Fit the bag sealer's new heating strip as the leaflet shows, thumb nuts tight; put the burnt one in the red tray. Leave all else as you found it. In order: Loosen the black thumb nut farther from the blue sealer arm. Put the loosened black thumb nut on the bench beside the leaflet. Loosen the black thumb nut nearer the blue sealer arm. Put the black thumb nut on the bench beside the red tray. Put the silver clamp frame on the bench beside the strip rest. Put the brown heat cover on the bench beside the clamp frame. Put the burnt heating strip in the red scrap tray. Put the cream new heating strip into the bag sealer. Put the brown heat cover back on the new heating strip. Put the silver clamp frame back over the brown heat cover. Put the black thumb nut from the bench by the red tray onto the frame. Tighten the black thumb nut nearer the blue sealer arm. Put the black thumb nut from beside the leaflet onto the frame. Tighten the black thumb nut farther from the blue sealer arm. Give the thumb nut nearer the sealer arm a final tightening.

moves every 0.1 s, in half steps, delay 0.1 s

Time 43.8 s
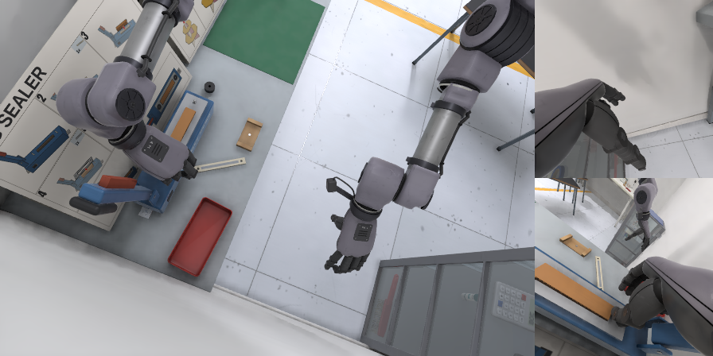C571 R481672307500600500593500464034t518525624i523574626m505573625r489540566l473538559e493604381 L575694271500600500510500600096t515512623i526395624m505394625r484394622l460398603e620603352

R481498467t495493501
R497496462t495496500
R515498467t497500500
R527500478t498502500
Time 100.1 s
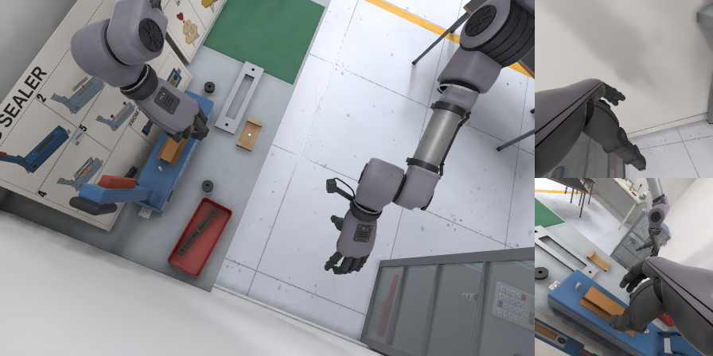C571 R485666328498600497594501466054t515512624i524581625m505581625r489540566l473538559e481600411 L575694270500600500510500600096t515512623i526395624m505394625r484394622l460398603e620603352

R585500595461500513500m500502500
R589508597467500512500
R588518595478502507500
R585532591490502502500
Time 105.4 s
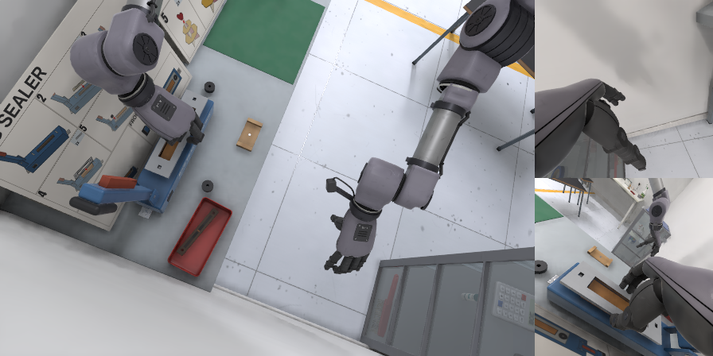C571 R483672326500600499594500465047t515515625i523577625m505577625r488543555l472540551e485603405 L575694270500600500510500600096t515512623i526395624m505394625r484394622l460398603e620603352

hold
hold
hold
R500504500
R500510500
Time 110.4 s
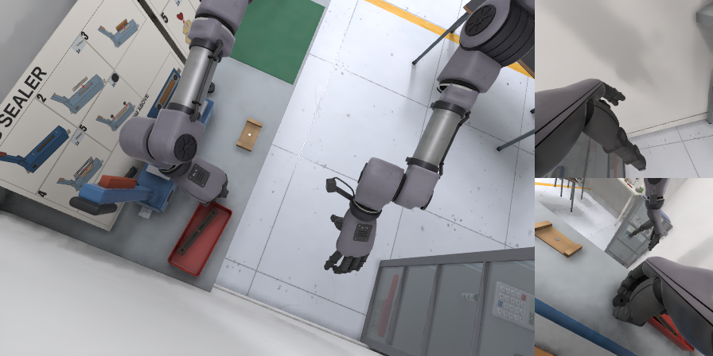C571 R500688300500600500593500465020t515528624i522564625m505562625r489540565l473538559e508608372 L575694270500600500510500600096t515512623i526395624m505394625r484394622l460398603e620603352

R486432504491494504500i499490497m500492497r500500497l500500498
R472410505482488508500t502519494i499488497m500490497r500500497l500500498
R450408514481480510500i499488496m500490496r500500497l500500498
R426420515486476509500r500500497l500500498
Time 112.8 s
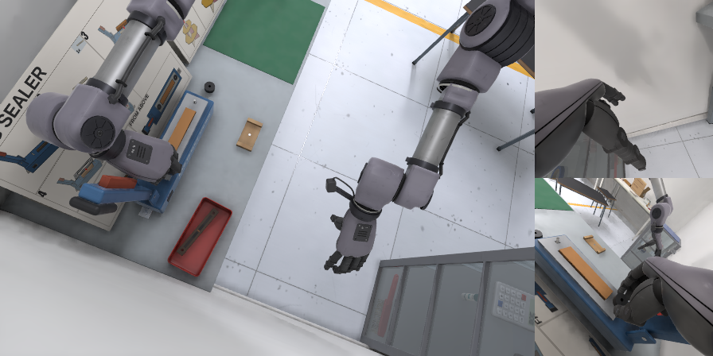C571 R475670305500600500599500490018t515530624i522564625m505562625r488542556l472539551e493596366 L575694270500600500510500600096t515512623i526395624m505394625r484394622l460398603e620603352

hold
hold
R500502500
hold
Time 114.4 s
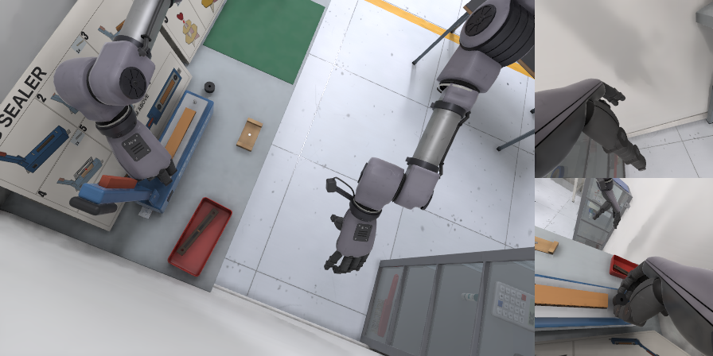C571 R475671305500600501564501423018t515530624i522564625m505562625r488543556l472540551e489604391 L575694270500600500510500600096t515512623i526395624m505394625r484394622l460398603e620603352

Rt501500500m500500499r500499500l500499500
R503500499500496500500t501500500i500501500m500501500
R502500501500470500500t501500499i500502500
R502502501500440500500t501498499i500503500m500503500
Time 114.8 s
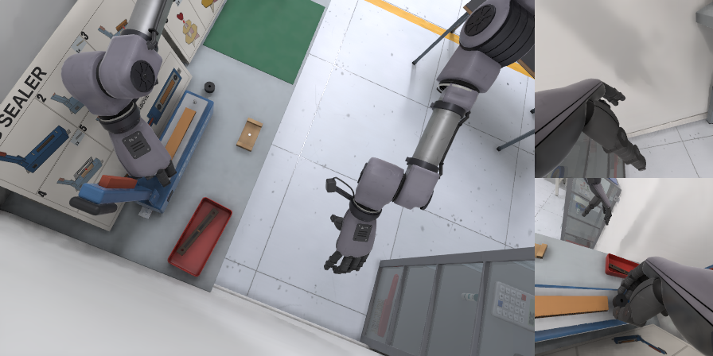C571 R475671305500600500562500421022t515527624i522565625m505563625r488542556l472539551e489605395 L575694270500600500510500600096t515512623i526395624m505394625r484394622l460398603e620603352

R498502499500422500500t501494499i501507500m500509500r500499503l500499502
R501502498500424500500t500493500i501507500m500512500r500499505l500499505
R503500499500450500500m500508500r500499505l500500506
R502498501m500502500r500499506l500499505
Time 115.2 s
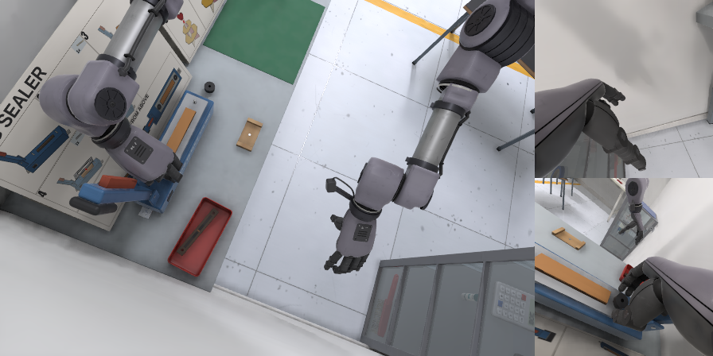C571 R475672305500600499592499461036t515522624i523572625m505573625r489541560l473538554e490601380 L575694270500600500510500600096t515512623i526395624m505394625r484394622l460398603e620603352

Rr500499505l500499504
R499500502502500501500
hold
R503500499
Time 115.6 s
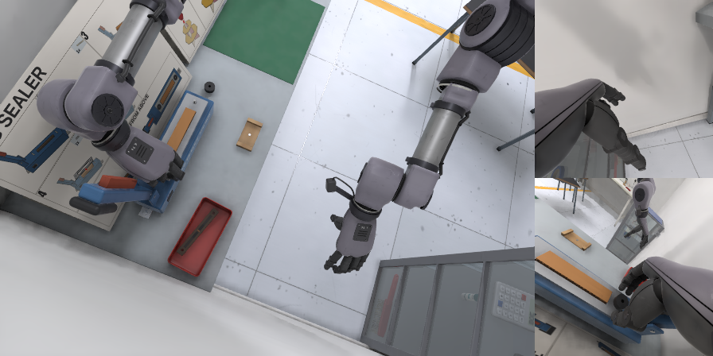C571 R475672305500600500593500464039t515520624i523573625m505573625r489540565l473537559e491600376 L575694270500600500510500600096t515512623i526395624m505394625r484394622l460398603e620603352

R518500505
R536498510
R544498507
R539498498t500502500
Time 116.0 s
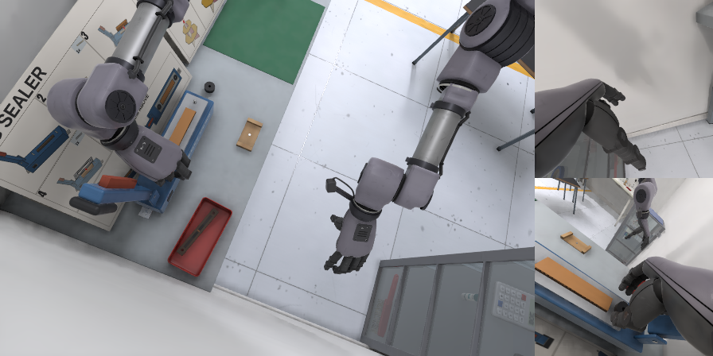C571 R479671306499600500593500464042t515517624i523573625m505573625r489540566l473537559e492602379 L575694270500600500510500600096t515512623i526395624m505394625r484394622l460398603e620603352

R534500484t500506500
R527500471t499507500
R511498463t498508500
R492496460t496505500
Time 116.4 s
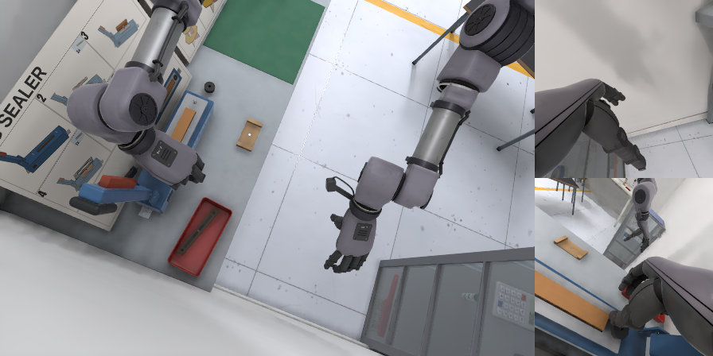C571 R485672305500600500593500464040t518519624i523573625m505573625r489540566l473537559e495605380 L575694271500600500510500600096t515512623i526395624m505394625r484394622l460398603e620603352

R474498468t495501500
R466500487
R466500504t498497500
R469500515t500496500
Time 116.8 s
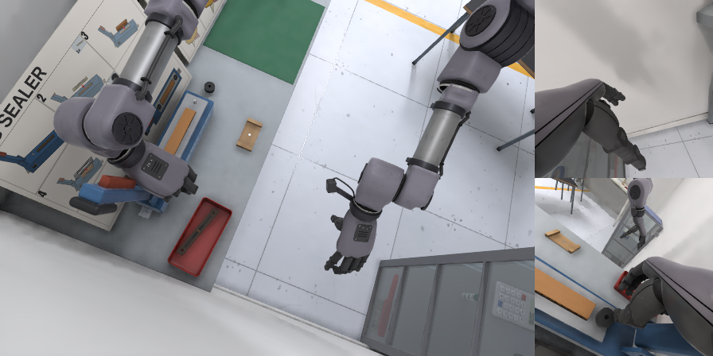C571 R481671299500600500593500464032t513526624i523574625m505573625r489540566l473537559e496601371 L575694270500600500510500600096t515512623i526395624m505394625r484394622l460398603e620603352

R472498526t502492501
R482498534t504490501
R500500538t506490501
R522504535t507494501
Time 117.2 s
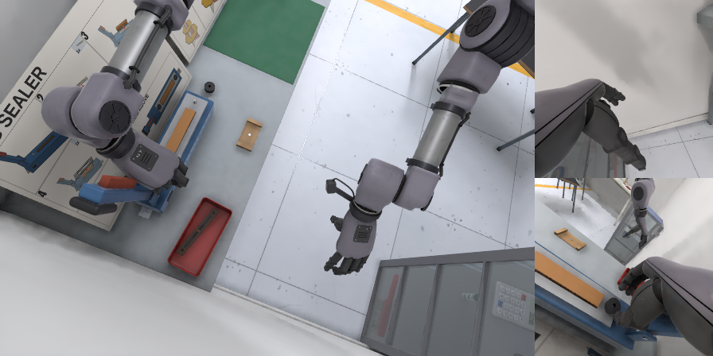C571 R477671303499600499593500465039t510519624i523574625m505573625r489540566l473537559e493601375 L575694270500600500510500600096t515512623i526395624m505394625r484394622l460398603e620603352

R534504518t506499501
R534502500t504502500
R531500485t502504500
R525500475t500505500
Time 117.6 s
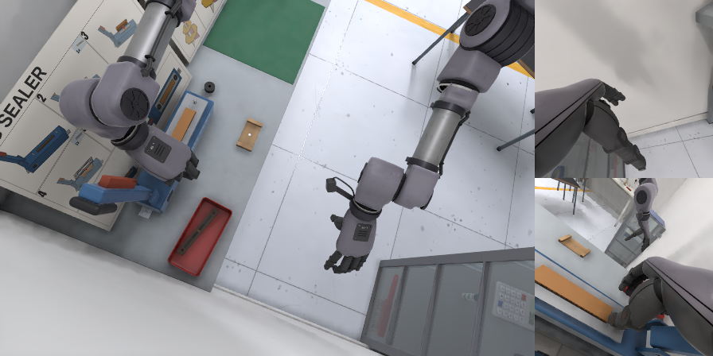C571 R483672306500600500593500464044t519515625i523574625m505573625r489540566l473537559e493604381 L575694270500600500510500600096t515512623i526395624m505394625r484394622l460398603e620603352

R512498465t498506500
R494498460t496504500
R476498469t494502499
R463498485t493498500
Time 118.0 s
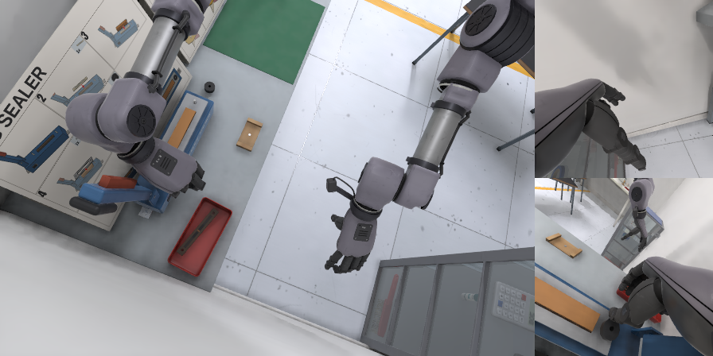C571 R486672301500600500593500464035t521523625i523574625m505573625r489540566l473537559e496604375 L575694270500600500510500600096t515512623i526395624m505394625r484394622l460398603e620603352

R460500503t494496500
R466500518t497495500
R471500528t500492501
R482498534t502490501
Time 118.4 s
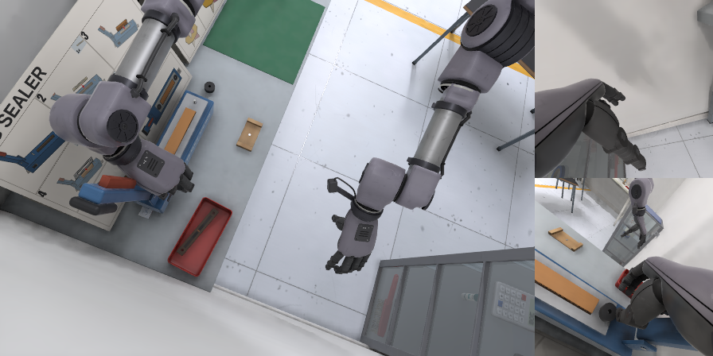C571 R479672300499600499593500465032t510526623i523574625m505573625r489540566l473537559e494601372 L576694270500600500510500600096t515512623i526395624m505394625r484394622l460398603e620603352

R503502538t505491501
R521504532t506495501
R532502517t506500501
R532500499t504503500
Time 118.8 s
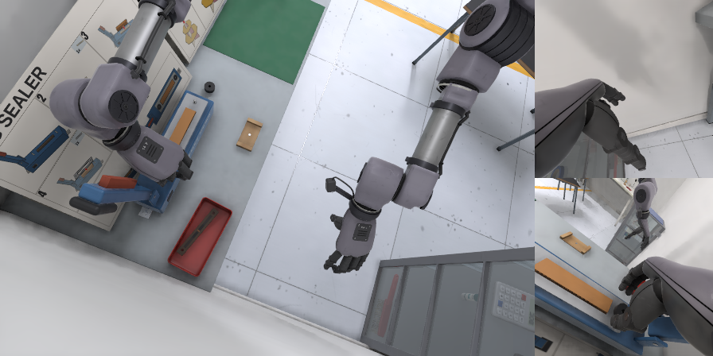C571 R479672306499600500593500464044t513514624i523574625m505573625r489540566l473537559e492603379 L575694271500600500510500600096t515512623i526395624m505394625r484394622l460398603e620603352

R531500485t502505500
R525500475t500507500
R513500464t498509499
R494498460t496509499
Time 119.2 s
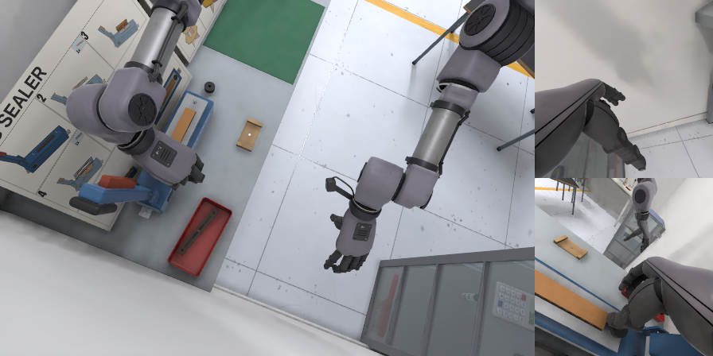C571 R486672304500600500593500464042t521516625i523574625m505573625r489540566l473537559e495605380 L575694271500600500510500600096t515512623i526395624m505394625r484394622l460398603e620603352

R475496466t494505499
R463498485t494500500
R464500503t496498500
R467502519t497494501
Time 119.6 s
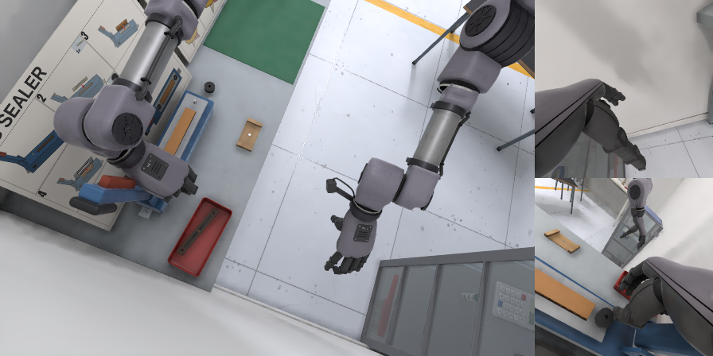C571 R482672298500600500593500464031t515528623i523574625m505573625r489540566l473537559e496601371 L575694270500600500510500600096t515512623i526395624m505394625r484394622l460398603e620603352

R462500529t500491502
R463500539t503488502
R478502536t505489502
Rt503496500
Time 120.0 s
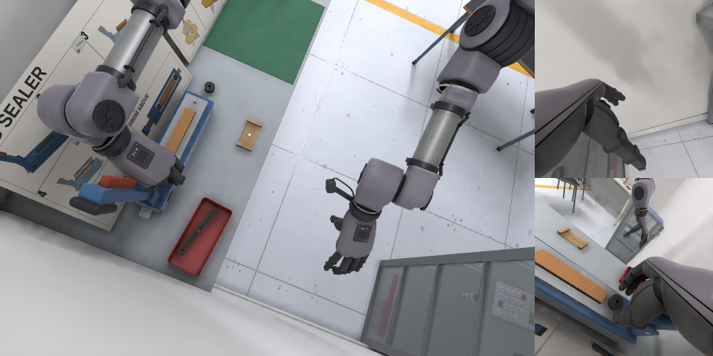C571 R475672304499600500593500464039t513520624i523574625m505573625r489540566l473537559e492600374 L575694270500600500510500600096t515512623i526395624m505394625r484394622l460398603e620603352

Rt501501500
hold
R504500502
R520500506
